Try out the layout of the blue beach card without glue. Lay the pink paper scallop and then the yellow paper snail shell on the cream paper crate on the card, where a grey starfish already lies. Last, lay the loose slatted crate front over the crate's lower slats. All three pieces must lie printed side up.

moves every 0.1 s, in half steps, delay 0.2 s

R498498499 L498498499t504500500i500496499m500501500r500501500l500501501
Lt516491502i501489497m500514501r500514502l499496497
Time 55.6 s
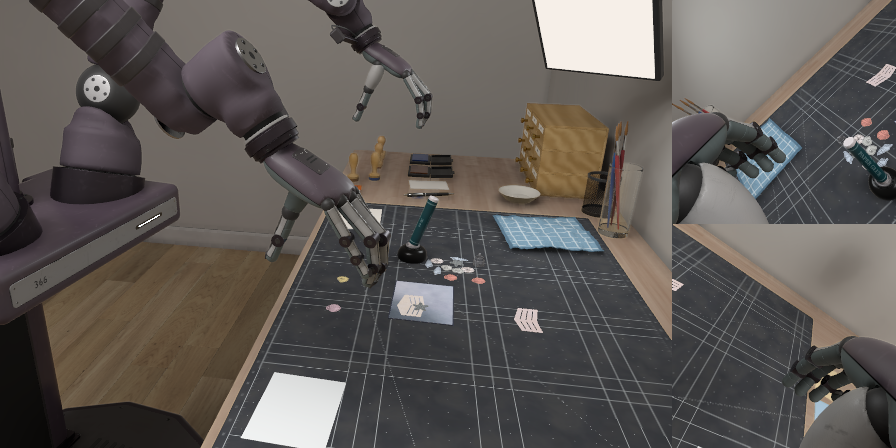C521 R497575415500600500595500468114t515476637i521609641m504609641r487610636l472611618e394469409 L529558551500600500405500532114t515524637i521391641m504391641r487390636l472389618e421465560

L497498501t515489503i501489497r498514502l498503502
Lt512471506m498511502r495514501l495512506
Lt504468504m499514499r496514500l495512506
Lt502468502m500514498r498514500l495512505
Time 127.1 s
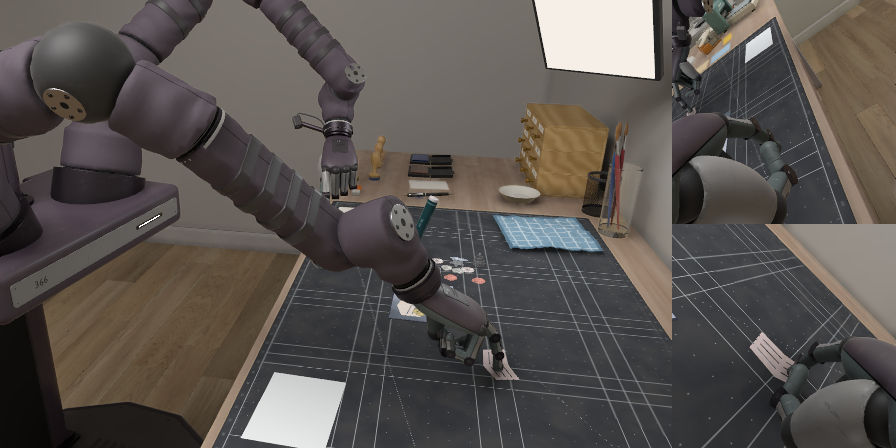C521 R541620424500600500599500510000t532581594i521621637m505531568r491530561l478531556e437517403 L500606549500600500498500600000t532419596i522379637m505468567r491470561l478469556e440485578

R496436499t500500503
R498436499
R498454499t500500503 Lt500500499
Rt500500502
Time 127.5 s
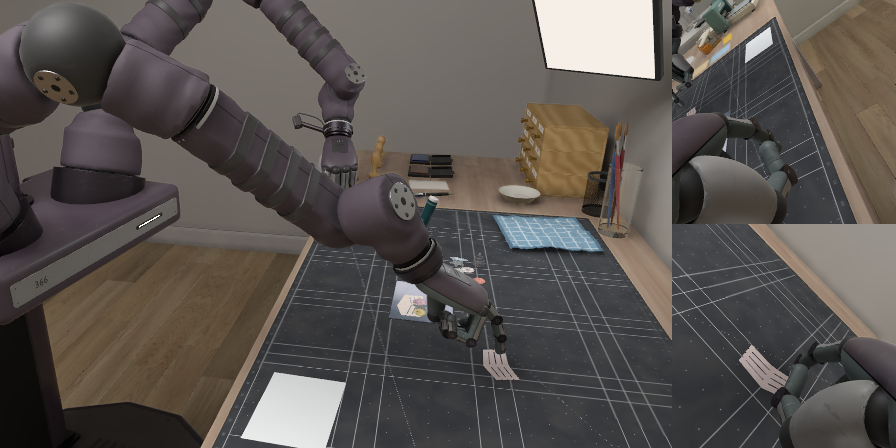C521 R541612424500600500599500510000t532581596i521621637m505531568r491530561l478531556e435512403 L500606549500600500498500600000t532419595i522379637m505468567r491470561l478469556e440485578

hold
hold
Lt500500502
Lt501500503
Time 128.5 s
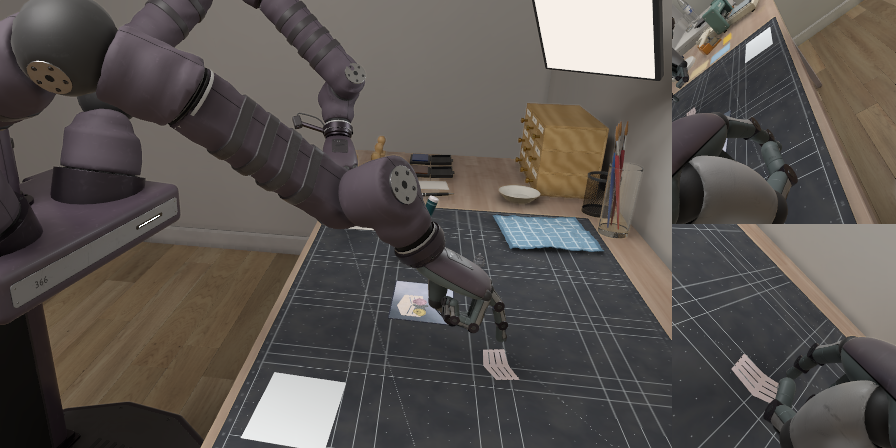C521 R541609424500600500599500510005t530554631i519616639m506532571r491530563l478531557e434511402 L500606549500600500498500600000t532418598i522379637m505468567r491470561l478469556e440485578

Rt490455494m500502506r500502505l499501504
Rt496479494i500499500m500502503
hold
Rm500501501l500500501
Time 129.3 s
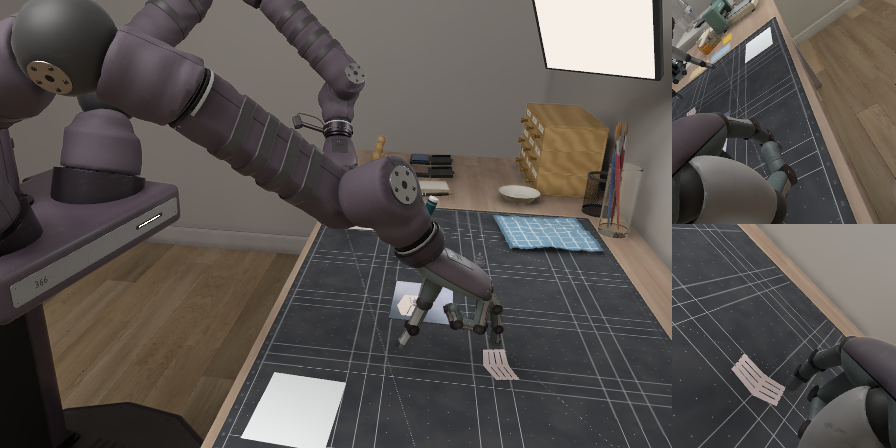C521 R542609424500600500599500510070t515484639i515602641m506535580r491532570l478531563e434511402 L500606549500600500498500600000t532418598i522379637m505468567r491470561l478469556e440485578

R513496499500506500500i500489500 Lt500500499
R517496500500506500500i500489499
R518494498500506500500t500503497i500489492
R520494499500506500500t500507497i500488487
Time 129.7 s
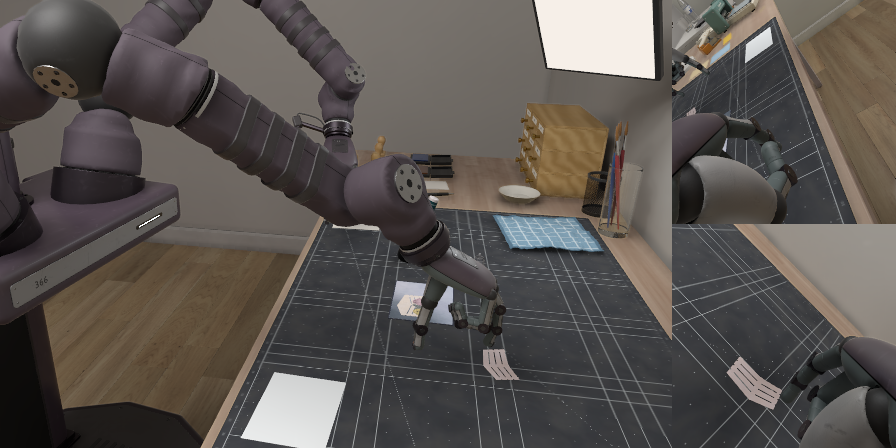C521 R544608424499600500600501508054t516493640i515588641m506535580r491532570l478531563e435512403 L500606549500600500498500600000t532418597i522379637m505468567r491470561l478469556e440485578

R520494499500506500500t500511491i500488484
R522496500500506500500t500512485i500489489
R524494497500506500500t499511485i499496495 Lt500501499
R524494497500506500500t499510490i500497499
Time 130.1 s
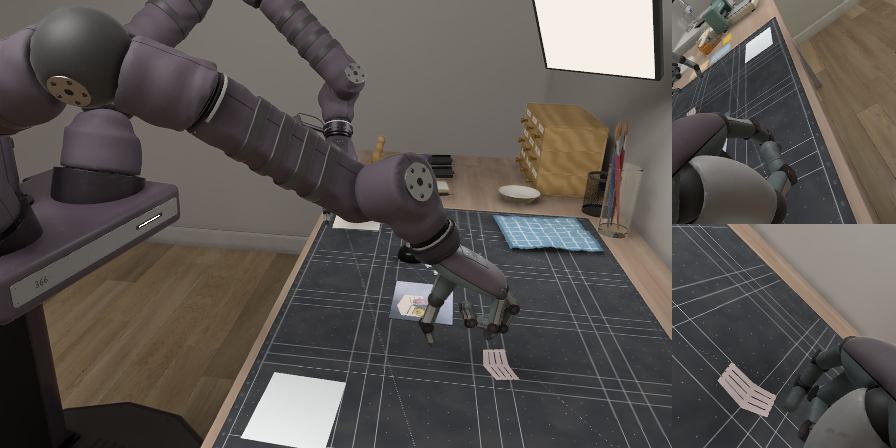C521 R547608424499600500600501505034t516505632i515572624m506535580r491532570l478531563e437515405 L500606549500600500498500600000t532418597i522379637m505468567r491470561l478469556e440485578

R526496498500506500500t499504496i500497500
R526494498499506497500t500504499i500497500
R526496498499506497500i500499499
R524496497498506499500t500501500i500499500 Lt500500499
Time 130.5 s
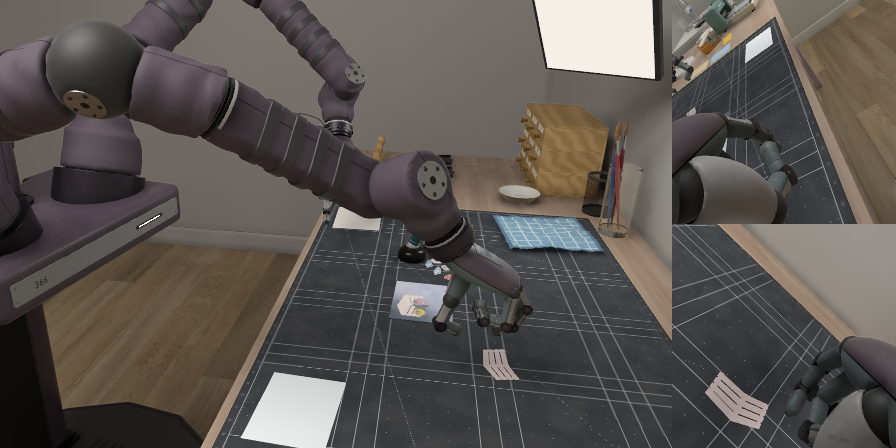C521 R552607424499600500600501501024t515513622i515568623m506535580r491532570l478531563e439518408 L500606549500600500498500600000t532419596i522379637m505468567r491470561l478469556e440485578

R524498497500506500500t500501500i500498500
R523500499500506500500t500503499i500496499m500500498r500500498l500501498
R523500499500506500500t500501500i500501500m500499500r501500500l500500499 Lt500500499
R520504499500506500500m500499500r500500501l500500501
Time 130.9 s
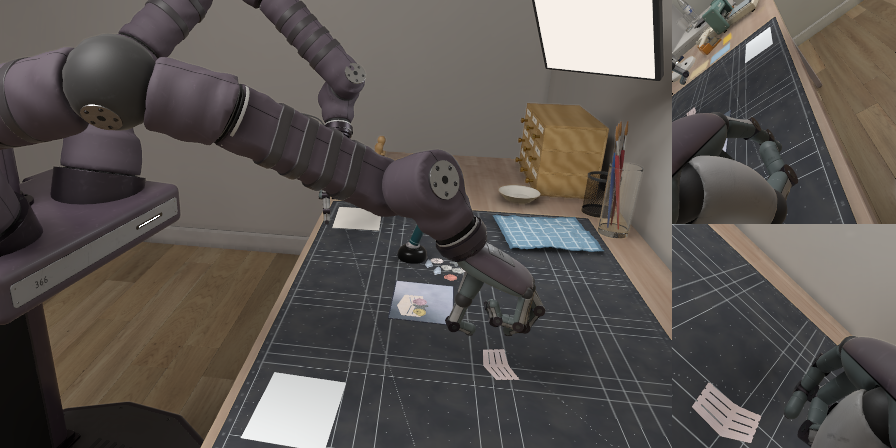C521 R556607424499600500600501498020t515516622i515566622m506535580r491532570l478532563e442522410 L500606549500600500498500600000t532419595i522379637m505468567r491470561l478469556e440485578

R518504498500506500500m500500501r500500501l500500501 Lt500500499
R516508498500506500500
R513508499501506498500 Lt500500502
R507510500501506498500 Lt500499503
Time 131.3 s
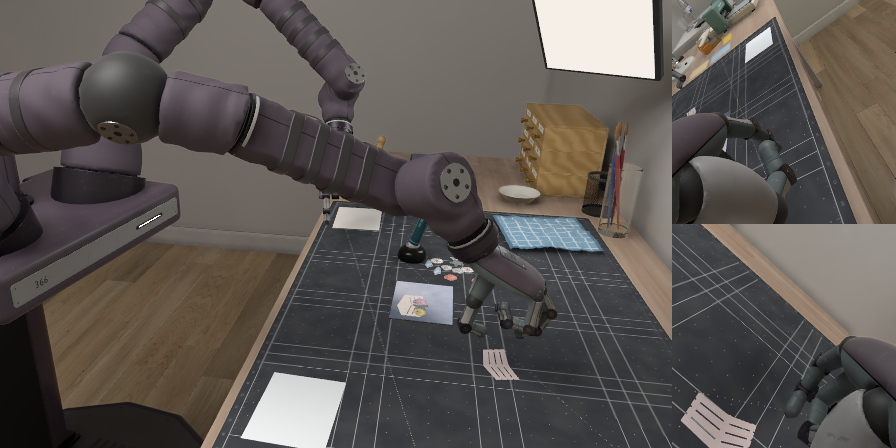C521 R560608423499600500600501495021t515516622i515568622m506535580r491532570l478532563e444527414 L500606549500600500498500600000t532419594i522379637m505468567r491470561l478469556e440485578

R504508498
Lt500499502
hold
hold
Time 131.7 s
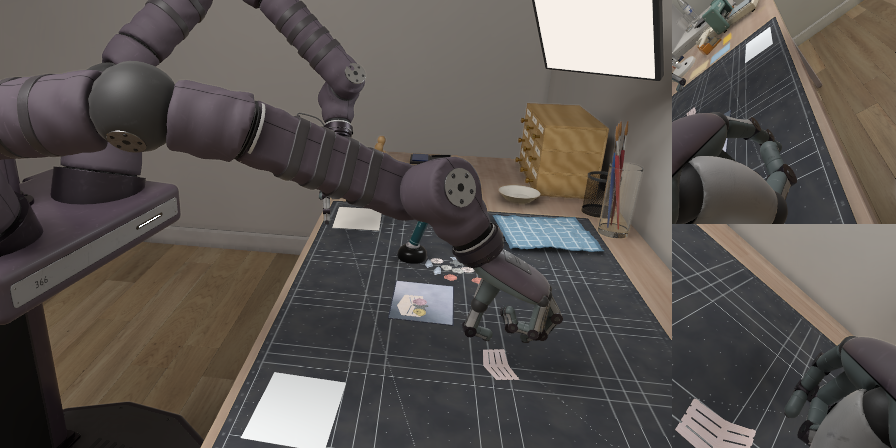C521 R561610424499600501600501492021t515516622i515568622m506535580r491532570l478532563e445529415 L500606549500600500498500600000t532418597i522379637m505468567r491470561l478469556e440485578

hold
R498506513t500501500i500499500
R500514529t500504499i500497499m500500498r500500499l500500499
R501524544t500502500i500498500m500500499l500499500e510520524
R503532553t501504499i501496499m500500498r500500498l500500498e513526531
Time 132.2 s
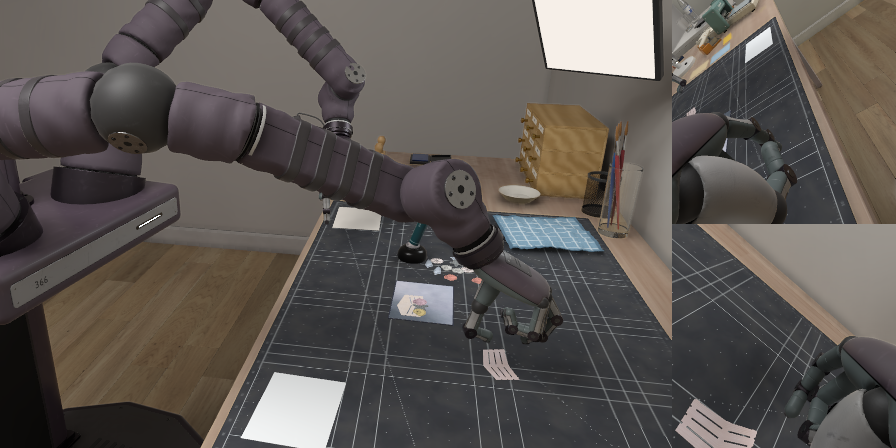C521 R561611425499600500600501492019t515517622i515567622m506535580r491532570l478532562e445529416 L500606549500600500498500600000t532418598i522379637m505468567r491470561l478469556e440485578

R502542554t500498500i500501500m500500501r500500501l500500501e512530532
R501550549500502500500t501500500i500498500m500500501r500500501l500501500e512536532
R500552536t500498501i500502501l500500501
R499550523i500501501
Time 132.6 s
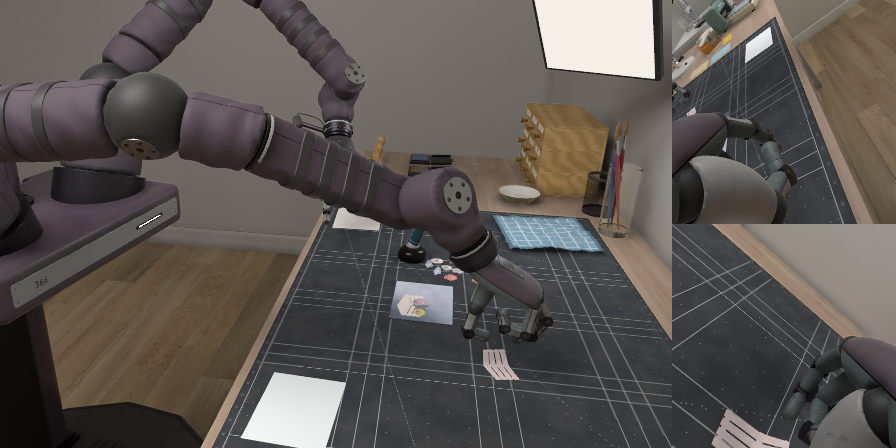C521 R562617433499600500600501492017t515518621i515565622m506535579r491532570l478532562e447533421 L500606549500600500498500600000t532418598i522379637m505468567r491470561l478469556e440485578

R498538511
R497526505
R496518502
R497512501
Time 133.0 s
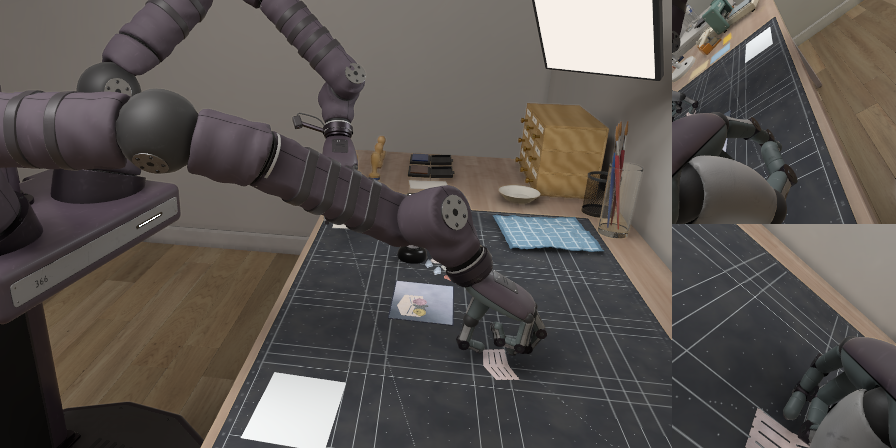C521 R562624436499600500600501491018t515518622i516566623m506535580r491532570l478532562e448538423 L500606549500600500498500600000t532418598i522379637m505468567r491470561l478469556e440485578

Lt500501499
hold
hold
hold
Rt500500499 Lt500500499
